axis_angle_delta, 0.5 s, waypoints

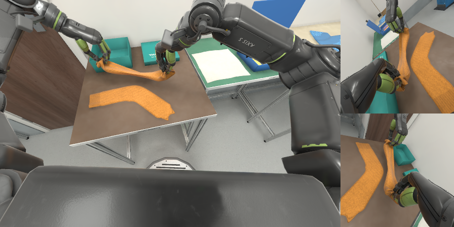R 453 29 129, 1 1 -100, 64 77 1, 0, tips 16 41 123, 21 57 125, 4 57 124, -12 52 122, -28 55 109. L 502 296 129, 1 -1 -100, -29 96 -1, 0, tips 16 -42 122, 21 -57 125, 4 -56 124, -12 -53 122, -27 -55 109. Base. Camera 90 4 417, 51 2 -86, 3 -100 0

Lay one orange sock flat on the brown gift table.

right position: -7.6 2.8 -5.0; rotation: 0.11 0.03 0.99 2.8; gripper: 0.0; thumb: 0.0 0.9 -0.3; index: 0.0 -0.6 -0.2; middle: 0.0 -0.1 0.0; ring: 0.0 0.0 0.0; little: 0.0 0.0 0.0
left position: -8.0 2.9 -5.0; rotation: -0.02 0.13 0.99 2.7; gripper: 0.0; thumb: 0.1 -0.8 -0.3; index: 0.0 0.6 -0.2; middle: 0.0 0.1 0.0; ring: 0.0 0.0 0.0; little: 0.0 0.0 0.0
base: 0.0 0.0 0.0
